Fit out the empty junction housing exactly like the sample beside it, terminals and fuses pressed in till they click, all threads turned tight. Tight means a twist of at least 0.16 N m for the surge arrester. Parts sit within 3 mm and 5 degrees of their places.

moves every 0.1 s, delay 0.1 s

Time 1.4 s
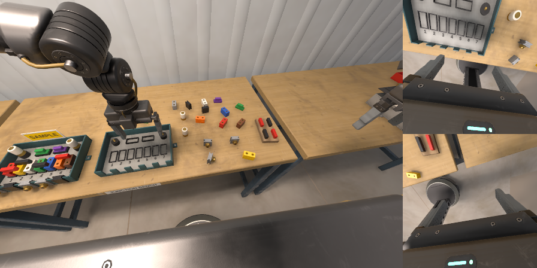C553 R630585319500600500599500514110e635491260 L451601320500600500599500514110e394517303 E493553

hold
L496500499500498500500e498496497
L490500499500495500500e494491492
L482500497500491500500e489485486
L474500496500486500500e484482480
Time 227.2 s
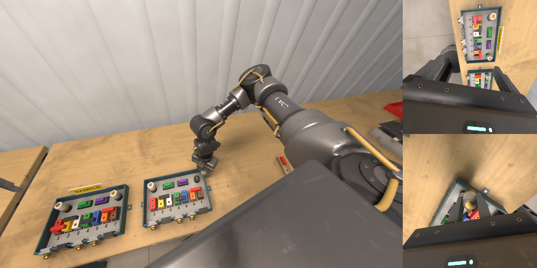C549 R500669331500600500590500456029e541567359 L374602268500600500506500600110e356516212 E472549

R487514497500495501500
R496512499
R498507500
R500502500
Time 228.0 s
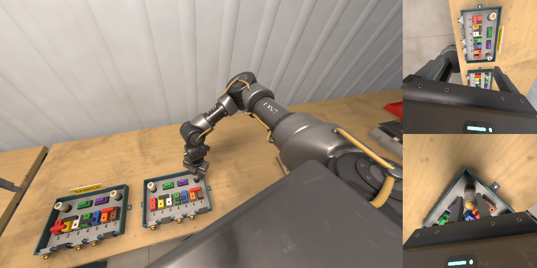C549 R494674329500600500592501461029e537571357 L374602268500600500506500600110e356516212 E472549

R502509501
R500508501
R500508500
R500509500
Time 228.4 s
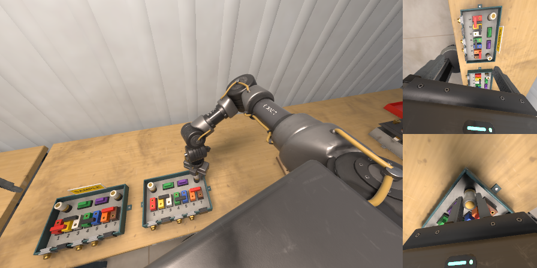C549 R494677330500600500592500461029e537573357 L374602268500600500506500600110e356516212 E472549

R500511500
R500512500499503500500
R500512500499522500500
R500512500499543500500e502515497
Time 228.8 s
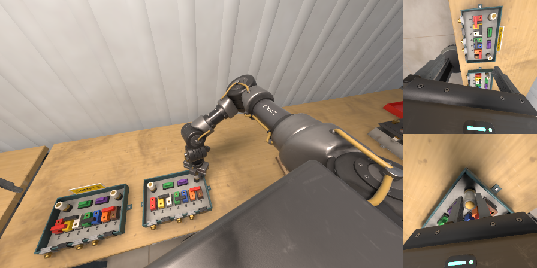C548 R494677331500600500591501458029e537574358 L374602268500600500506500600110e356517213 E472549

R500510500500557499500e503514498
R501504501500559500500e505511498
R500504501500560500500
R500504501500560500500
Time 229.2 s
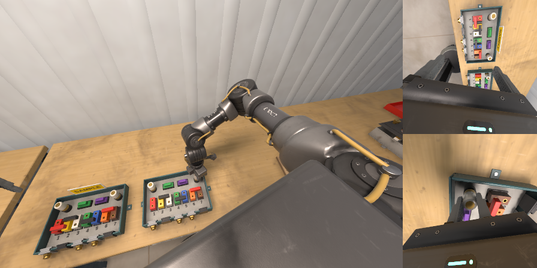C548 R494679330499600500540500408029e539578357 L374602268500600500506500600110e356516212 E472549

R500504501500560500500
R500504501500560500500
R500504502500560500500
R500504502500559500500
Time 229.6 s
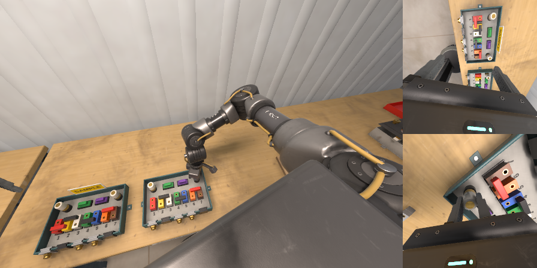C548 R494679330500600500462500408029e542583356 L374602268500600500506500600110e356516212 E472549

R500504502500560500500e505509498
R500504502500559500500
R500504502500559500500e504508498
R501504502500560500500e502502500
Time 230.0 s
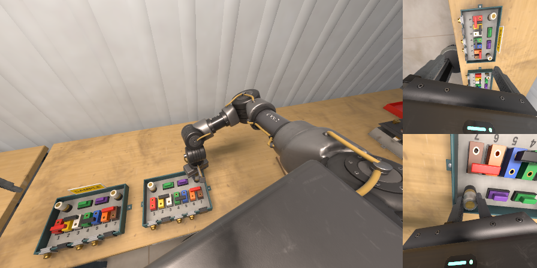C548 R494679330500600500407500462029e543586355 L374602268500600500506500600110e356516212 E472549

R501504502500561500500e502501500
R501504503500560500500e503502500
R501503503500559501500e501500500
R501503502500559501500
